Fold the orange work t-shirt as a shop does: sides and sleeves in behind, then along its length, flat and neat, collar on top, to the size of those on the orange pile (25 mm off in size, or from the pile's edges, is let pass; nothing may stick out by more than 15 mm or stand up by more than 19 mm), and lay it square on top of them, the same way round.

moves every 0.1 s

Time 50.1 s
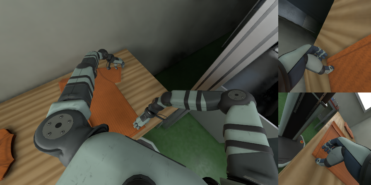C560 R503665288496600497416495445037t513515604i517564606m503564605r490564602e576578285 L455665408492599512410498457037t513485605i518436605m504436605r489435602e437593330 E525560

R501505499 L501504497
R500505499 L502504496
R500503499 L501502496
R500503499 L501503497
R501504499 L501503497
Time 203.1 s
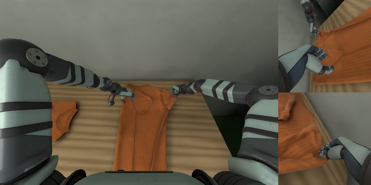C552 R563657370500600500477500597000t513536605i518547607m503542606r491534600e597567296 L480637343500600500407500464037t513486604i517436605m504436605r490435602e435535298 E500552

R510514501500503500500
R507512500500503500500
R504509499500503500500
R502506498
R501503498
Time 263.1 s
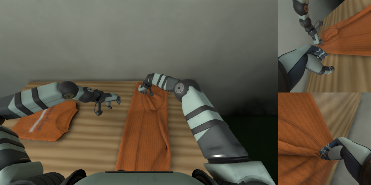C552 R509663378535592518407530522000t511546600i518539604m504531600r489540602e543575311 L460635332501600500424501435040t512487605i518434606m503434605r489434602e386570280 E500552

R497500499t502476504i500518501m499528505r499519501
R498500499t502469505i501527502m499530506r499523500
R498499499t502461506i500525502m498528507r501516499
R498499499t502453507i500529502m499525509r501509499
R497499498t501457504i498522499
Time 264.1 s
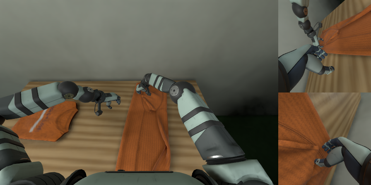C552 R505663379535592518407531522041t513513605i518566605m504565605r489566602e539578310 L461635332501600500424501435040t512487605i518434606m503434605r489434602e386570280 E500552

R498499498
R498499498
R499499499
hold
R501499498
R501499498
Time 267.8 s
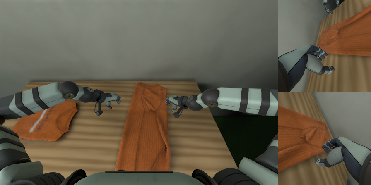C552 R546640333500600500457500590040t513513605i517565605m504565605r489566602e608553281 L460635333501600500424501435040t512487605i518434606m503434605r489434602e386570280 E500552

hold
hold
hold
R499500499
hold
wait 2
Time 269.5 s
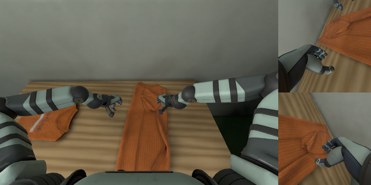C552 R531643338500600500467500595040t513513605i517565605m504565605r489566602e591550296 L463641334501600500452500412040t512487605i518434606m503434605r489434602e391571287 E500552

R483503505500503500500 L504507500500488500500e511505512
R485503504500503500500 L504506500500489500500e511504512
R488502503500503500500 L504505500500491501500
R491501502500502500500 L503504500500494501500
R495501500 L501502499500497500500
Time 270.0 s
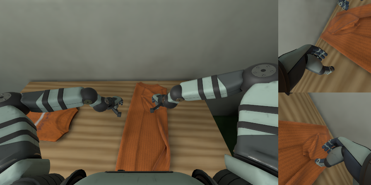C552 R524645340500600500472500596040t513513605i517565605m504565605r489566602e581551302 L465645335500600500468500405040t512487605i518434606m503434605r489434602e397573292 E500552

R498500499
L500499499
hold
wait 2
L501499499
L501499500
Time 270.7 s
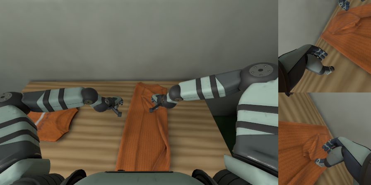C552 R523645340500600500473500596040t513513605i517565605m504565605r489566602e580551302 L465645335500600500470500405040t512487605i518434606m503434605r489434602e397573292 E500552

hold
hold
hold
B498500500
B491500500
B480500500
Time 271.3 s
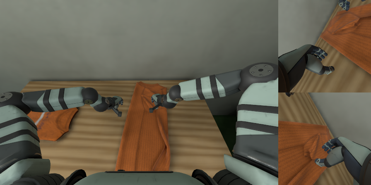C552 R523645340500600499473500596040t513513605i517565605m504565605r489566602e580551301 L465645335500600499470500405040t512487605i518434606m503434605r489434602e397572292 E500552

B469500500
B460499500
B452499500
L501499498 B445499499
B440500499
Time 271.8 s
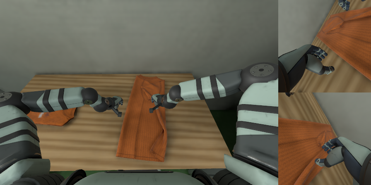C552 R523645340500600500473500596040t513513605i517565605m504565605r489566602e580551301 L465645335500600500470500405040t512487605i518434606m503434605r489434602e397572292 E500552

B436500500
B434499500
B433499500
B433499500
B436499500
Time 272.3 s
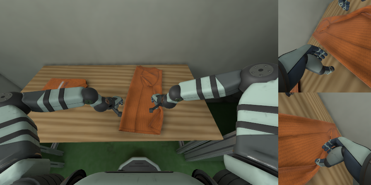C552 R523645341500600500473500596040t513513605i517565605m504565605r489566602e580551302 L465645335500600500470500405040t512487605i518434606m503434605r489434602e397573293 E500552

B440499500
B447500499
B455500499
B463500500
B472499500
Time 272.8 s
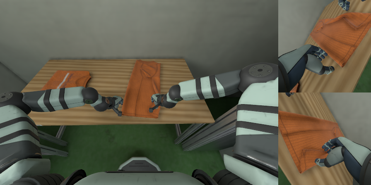C552 R523645341500600500473500596040t513513605i517565605m504565605r489566602e580551305 L465645336500600500470500405040t512487605i518434606m503434605r489434602e397573295 E500552

B482500500
B492500500
hold
hold
hold
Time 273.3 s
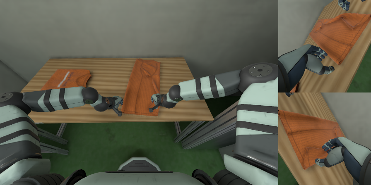C552 R523645341500600500473500596040t513513605i517565605m504565605r489566602e580551301 L466645335500600500470500405040t512487605i518434606m503434605r489434602e397573292 E500552

hold
hold
hold
hold
hold
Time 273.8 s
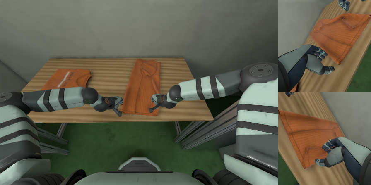C552 R523645341500600500473500596040t513513605i517565605m504565605r489566602e580551302 L465645335500600500470500405040t512487605i518434606m503434605r489434602e397573292 E500552

R498506500500501500500r500498500 L504506501t500499500i500501500r500502500
R496512501499502500500t500508499i500496500m500498500 L509512503501499500500t501493499i500505499m501502500
R495518503499504500500t500501500i500499500m500499500 L512518505t500498500i500502500m501501500
R495521503498505500500t500506499i500496500m500498500 L514521507501499500500t500495500i500503500m500502500
R494523503498505499500t500498500i500500501 L514523506501499500500t500502500i500499500
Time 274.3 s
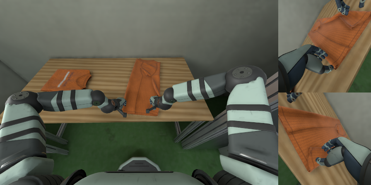C552 R521654342500600497479503598032t513518604i517562605m504564605r489564602e575556305 L471654338500600501471501404033t513482605i518438605m503436605r489436602e402577296 E500552

R494522503498505499500i500500501 L514523506501499499500
R495520502498505500500i500501500 L512521505501498499500t500502500
R496517502498506500500 L510518503
R498514501499505499500 L507515502502499500500e506515502
R498512500499504499500 L504513500502499500500
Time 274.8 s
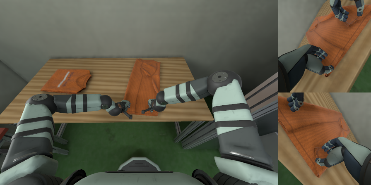C552 R518664343501600494488506599035t513516604i517563605m504563605r489564602e567564309 L476665341501600503473503404035t513484604i518437605m503437605r489436602e408585300 E500552

R499510499499503500500 L501510500
R500508499 L501509499
R501506499 L500508499
R501504499 L500506499
R500502499 L501503499
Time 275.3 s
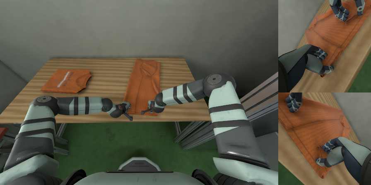C552 R518667344501600493490507599035t513516604i517563605m504563605r489564602e566567310 L476669341501600503474503404035t513484604i518437605m503437605r489436602e409588299 E500552

R500501499 L501501499
hold
L500500499
Rm499500501
hold
R500500499 Li499500500
Rm500501500 L500501499
Lm501499501
Ri501501500 L500501499
hold
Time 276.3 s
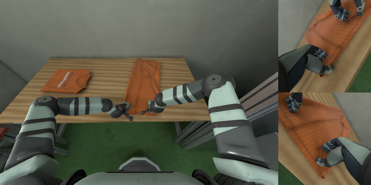C552 R518668344501600493490507599035t513516604i518563605m503563605r489564602e566567310 L476669342501600504474504404035t513484604i517437606m504437605r489436602e409588300 E500552

Li500500501
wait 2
R500501499 Li501500500
Rm500501500 Lm500499500
R500502498
R500502497
R501501495 Lm499499500
R501501494 Li500500499
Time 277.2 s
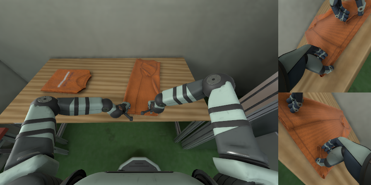C552 R518668343500600493490507599036t513516604i518564605m503564605r489564602e566567310 L476669342501600504474504404035t513484604i518437606m504437605r489436602e409588300 E500552

R501501493i500499500
R501501492
R502501491i499499500 Lm500499501
R502501489m500499501e504505500
R502501488i500498500e504505500
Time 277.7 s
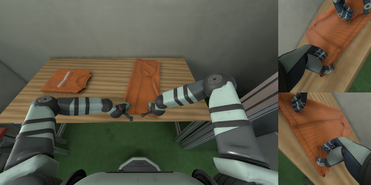C552 R519668339500600494490506599037t513516604i517564605m503565605r489564602e567567310 L476669342501600504474504404035t513484604i518437605m503437605r489436602e409588300 E500552

R502501487i500498500e501501500 Li500500501
R502502487i500498500m500498500e500501500
R502502487
R502501488m500498500
R502501491m500498500
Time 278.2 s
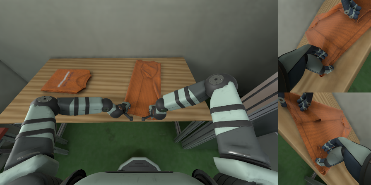C552 R519668334500600494490506599036t513516604i517563605m503564606r489564602e567567310 L476669342501600504474504404035t513484604i518437606m503437605r489436602e409588300 E500552

R502502494m500498500
hold
Rm500497499
Li499499500
hold
R501501498
hold
Rt500502500i500497500m500498500r500497500
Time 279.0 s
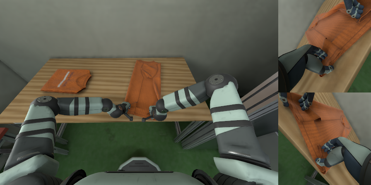C552 R520668333500600493490507599035t513516604i517563605m503562605r489564602e567567310 L476669342501600504474504404035t513484604i517437606m503437605r489436602e409588300 E500552

R501500499t500504500i500495500m500496500r500495500 Li500499499m501499500
Rr500495500
R500500500t500504501i500494500m500496501r500495500 Li501499500
R500500501i500494500m500496501r500495500
R500500501t500504500i500494500m500495500r500495500 Lm500499501
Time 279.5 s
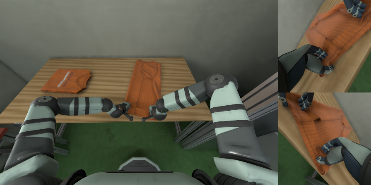C552 R520668333501600493490507599024t513521605i517557606m503556606r489556602e567567310 L476669341501600504474504404035t513484604i518437605m504437605r489436602e409588300 E500552

R500500501t500506500i500493500m500494500r500494500
R500500501t500506500i500493500m500494500r500494500
R500500502t500505500i500493500m500495500r500494500
R500500502t500506499i500492499m500494499r500494500
R500500501t500506499i500492499m500494499r500494500 Lm499499500
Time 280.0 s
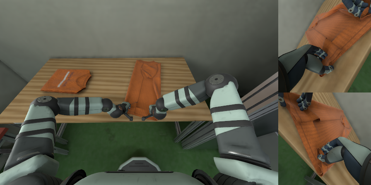C552 R519668335501600493490507599006t513529604i518547606m503548605r489547603e567567310 L476669341501600504474504404035t513485604i518437605m504437605r489436602e409588300 E500552

Rt500505500i500493499m500495500r500494500
Rt500504500i500494499m500496500r500494500
Rt500505500i500494499m500495500r500494499
Rt500507499i500494498m500495500
Rt500504499m500494499 Li499500500m500500501
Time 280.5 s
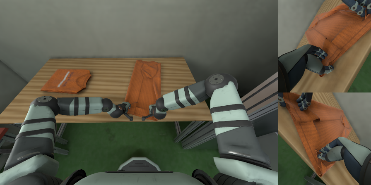C552 R519668335501600493490507599000t513530606i518542605m503543606r489539602e567567310 L476669341501600504474504404035t513485604i518437605m503436605r489436602e409588300 E500552

Rt501516495i499491497m500496498
Rt503532486i497483492m501491495
Rt506544474i496477486m502488492
Rt507544472i495476485m502487492 Li500500501
Rm502486492
Rt509539474
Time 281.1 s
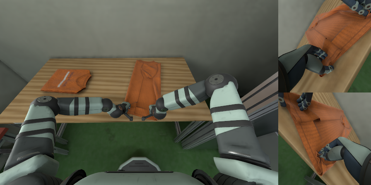C552 R519668335501600493490507599000t509537604i518536603m502544606r489538602e567567310 L476669342501600504474504404035t513485604i517437606m503437606r489436602e409588300 E500552

Ri496481487 Li501500500
Lm500499500
hold
hold
R500498499i497482488 Li500499500
R500495498
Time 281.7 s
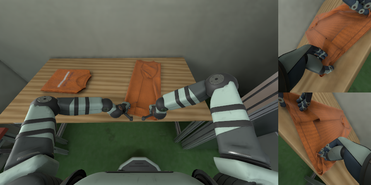C552 R519667335501600493490507599000t509537604i517535603m502545607r489538602e567567310 L476669342501600504474504404035t513485604i518437606m503437605r489436602e409588300 E500552

R500493497 Li500499499
R500492496
R500492495
R500493495
R499495497
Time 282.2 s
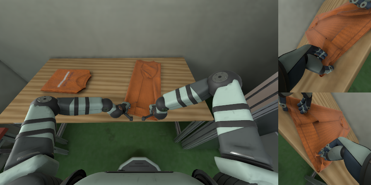C552 R519664333500600493490507599000t509537604i517535603m502545607r489538602e567564309 L476669341501600504474504404035t513485604i518436605m503437605r489436602e409588300 E500552

Li500500501
hold
R501500499
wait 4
R499500498500501500500
R499500496
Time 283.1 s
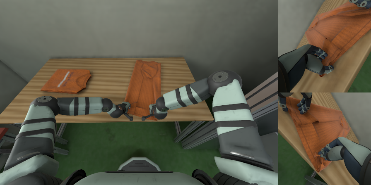C552 R519663333500600493491507599000t509537604i517536603m502545607r489538602e567564309 L476669341501600504474504404035t513485604i518437606m503437605r489436602e409588300 E500552

R498500495500502500500
R498500495500503500500
R498501494500504500500
R498501493500504500500 Lm500500501
R498501493500504499500
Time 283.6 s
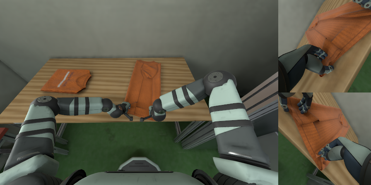C552 R518664330500600493496507600000t508538603i517536603m502545607r489538602e564564310 L476669341501600504474504404035t513485604i518437606m503437605r489436602e409588300 E500552

R498500493501504500500
R498500494501504500500
R498501494500503500500 Li500499499
R499501495500503500500
R499501496500502500500m503482490 Lm500499500
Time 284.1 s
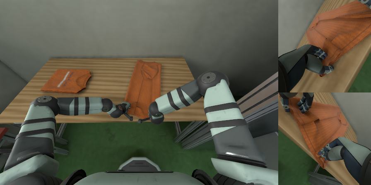C552 R517665327500600493503507600000t508538603i517536603m501546608r489538602e559565311 L476669342501600504474504404035t513485604i518437605m503437606r489436602e409588300 E500552

hold
R500500498500501500500 Li500500501
hold
hold
Lm499499501
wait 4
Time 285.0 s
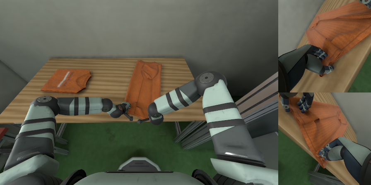C552 R517665327500600493504507600000t509538603i518536603m502546608r489538602e558566311 L476669341501600504474504404035t513485604i517437605m503437605r489436602e409588300 E500552

Lm500499500
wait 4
Li501500500
hold
R500500498501499500500 Lm500499501
R500502497502498500500
R499503496503498500500
R499504497503498500500 Lm500499500
R499504497503498500500
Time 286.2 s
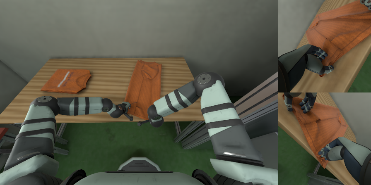C552 R517666326500600497501503600000t508538603i518536603m503547608r489538602e557567311 L476669342501600504474504404035t513485604i518437605m503437605r489436602e409588300 E500552

R500503497503498500500
R500502497502498500500 Li499500500
hold
hold
R500500498t510535476
Rt508526485i498489494m501488493r500505501e503503500
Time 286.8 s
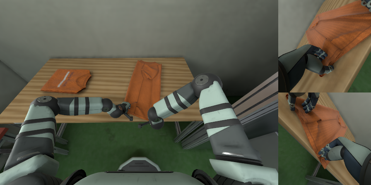C552 R517667326500600500498500600000t508538603i518536603m503547608r489538602e556568311 L476669341501600504474504404035t513485604i517437605m503437605r489436602e409588300 E500552

R500500498t505501498i500509501m500505498r499513501
R501500498t504480501i500521503m501514498r500520501
R500499498t504475502i501524502m501513499r500519500 Lm500499501
R500498499t505473501i499525500m502514498r501512499
Rt502489500i499518498m501506499r501507499
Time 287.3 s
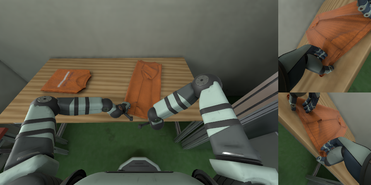C552 R516667325500600500498500600031t513517604i518560605m503561606r489560602e557569312 L476669342501600504474504404035t513485604i517437605m503437605r489436602e409588300 E500552

Rt500498500i499509499 Li501500500
R501499500i500499500m500499500r500502500
Ri501495501
R502499500
Ri500497501
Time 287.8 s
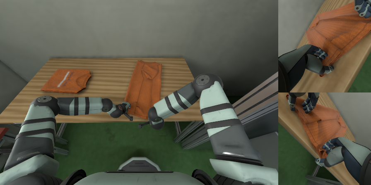C552 R517667325500600500499500600037t513515604i518565605m504563605r490564602e558568311 L476669342501600504474504404035t513485604i518437605m503437605r489436602e409588300 E500552

R501499500
R501500500 Li500500499
R502500501
Li499500500
hold
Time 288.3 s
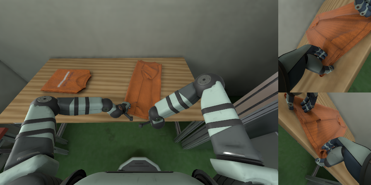C552 R518667326500600500498500600036t513515604i517563606m504563605r490564602e558568311 L476669342501600504474504404035t513485604i518437605m503437605r489436602e409588300 E500552

hold
hold
R502499500501501500500 Lm500499500
R504500502502502500500
R504500502503502500500 Li501500500
R503500501503502500500
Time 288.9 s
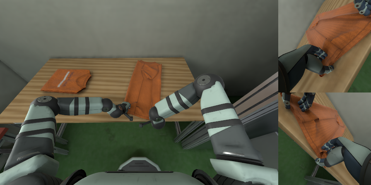C552 R519667327500600502500498600036t513515604i517563606m504563605r490564602e558569311 L476669342501600504474504404035t513485604i517437605m503437605r489436602e409588300 E500552

R502501499
R501502499501501500500 Li500500501
R501503499501501500500
R501503499501501500500
R500504499 Lm500499501
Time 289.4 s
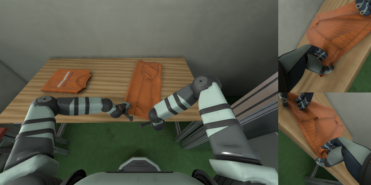C552 R519668327500600505503495600036t513515604i517563606m504563605r490564602e557570312 L476669342501600504474504404035t513485604i518437606m503437605r489436602e409588300 E500552

R500505498500501500500
hold
Li500499499
Ri500501500m500500501
hold
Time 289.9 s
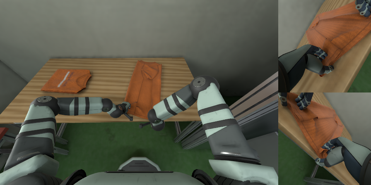C552 R519669328500600506504494600036t513515604i517563605m504563605r490564602e556571312 L476669342501600504474504404036t513485604i518436605m504436606r489436602e409588300 E500552

R501503498500500500500
R501504498502500499500 L500502499501500500500
R501504498505500499500i501501500m499501501 L500502499502500499500
R501504497506501500500 L500502498503500499500i499500500
R501503497505501500500i500502500 L500501499503500499500
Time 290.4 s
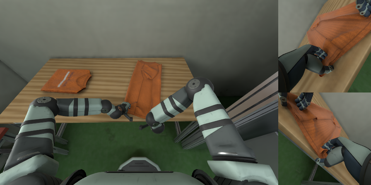C552 R519669328500599513504487599035t513515604i518563605m503563605r490564602e552574312 L476669342502600507474507404035t513484604i518436605m504437605r489436602e408589299 E500552

R501503498503500500500 L500501499
Li500501501m499500500
Rm500502501
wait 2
R501502499t500502500i500500501m500499501r500499500 L501502500t500499500i501504499m500502499r500502500
Rt500505500i500496500m500496500r500495500 L501502501t500495500i501507500m501506500r500505500
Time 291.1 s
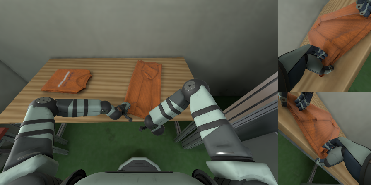C552 R519669328500599516504484599035t513515604i518563605m503563605r490564602e551576312 L476669342503600508474509404035t512485604i517438606m503437605r489437602e408589299 E500552

R501502500i500495500m500495500 L501502501i500506500r500505500
R501502500t500505500i500495500m500495500r500495500 L501502502i500506500m500505500r500505500
R501502500t500504500i500495500m500495500r500495500 L501502502t500495500i500507500m500505500r500505500
Rt500504500i500495500m500496500r500495500 Lt500495500i500507500m500505500r500505500
R501503499t500499500i500494500m500496500r500495500 L501502501t500494500i500507500m500505500r500505500
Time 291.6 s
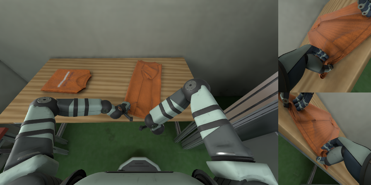C552 R519669329500599516504484599024t513521605i518558606m503557605r490556602e551575312 L477669343503600508474509404021t512480605i518447606m503445605r489445602e408589299 E500552

R500503499i500494500m500496501r500495500 Lt500494500i500508499m500505500r500505500
R500503499i500494500m500496501r500495500 L501502500t500494500i500508499m500505500r500505500
R500503499i500493499m500495500r500495500 L501502500t500494500i500508499m500505500r500505500
Ri500492499m500495500r500495500 L500502500t500493500i500507499m500505500r500506500
R501504498i500493499m500495500r500495500 L500502500t500493499i500507498m500505500r500506500
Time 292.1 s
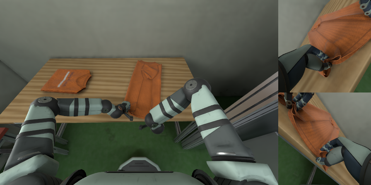C552 R519669329501599516504483599022t512518605i518552606m503552605r489549602e551575312 L477669344503600509474509404008t512474605i518455606m503452605r489452602e409589300 E500552

Ri500493500m500495500r500495500 L500502500t500492499i500506498m500505500r500506500
Ri500499500m500495500r500494500 Lt500491499m500505500r500506500
Rm500495500r500494500 Lt501495499i499501500m500501500r500505500
Rt500504500i500495499m500499500 Lt502479492i498510496m500506497
Rt501519495i499486495m501495497 L500503499t504465482i497519490m501511494
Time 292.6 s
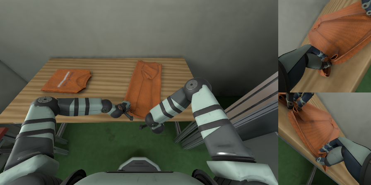C552 R519669330500599517504483599018t513518605i518548606m503548606r489541603e552574312 L477669344503600509474509404001t513471606i518458606m503455606r489461603e409588300 E500552

Rt503534487i498478490m501491495 Lt506457473i497525485m501514492
Rt505542479i498475486m501488494
Ri498480488 Lm500513493
Ri498482490m500493497r500498499
Ri498481490
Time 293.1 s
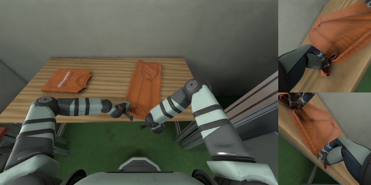C552 R519669329500599516504484599002t512525604i517538603m504541602r489541603e552575313 L477669345503600509474509404000t512469605i518458606m503456605r489461603e409589300 E500552

R501504501t505534484i498483491m500493498
Rt504531487i498485492
R501503500t504532486 L500502499
R501500500499500500500t505534485i498484491m502492497 L499498498
R501496499497499500500t505536483i497483490m502490496 L499494496499499501500
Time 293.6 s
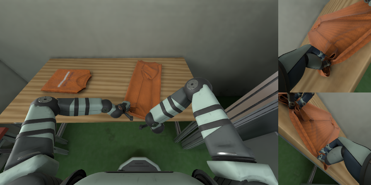C552 R519668329500599515504485599002t512526604i517538604m502541604r489539602e552574312 L477669344502600508474509404000t512469605i518458606m503456605r489461603e409588300 E500552

R501492499497499500500t505536482i497482489 L499490495t507459474
R500490498497499500500t505537481i497481489m502488495 L500488494499499500500
R499489497497499500500t505537480i497480488m499487493 L499488494498499500500
R500488498497499500500t506537480 L499489494498499500500
R500488499497499500500t506538479i496479487m501487493 L499489495498499501500e500498500
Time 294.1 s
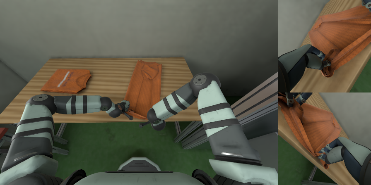C552 R519663328500600509502491600000t512529604i518539604m503541606r489539602e556567311 L476663341502600506476506403000t512469605i518458606m503456605r489461603e408585300 E500552

R500489499497499500500t506538478i496478486m501487492 L500489495498499501500e501497501
R500490499496499500500t506539477m501486492 L500490495
R500491498t506539476 L500490495499499500500
R500493498498499500500i496477486 L500493496
hold
